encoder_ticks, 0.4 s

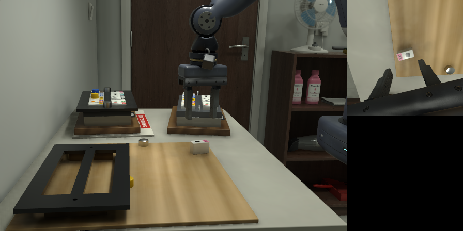R joints 4 38 91 0 51 -108, 502 -30 108, 0 0 -100, 97 25 0, 56. Torso joints 504. Base. Camera 664 823 308, -11 -97 -23, -99 10 2
2092,2477,3084,2045,2631,817,56,504,0,0,2048

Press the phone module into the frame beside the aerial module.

2082,2505,3087,2050,2599,822,56,504,0,0,2048
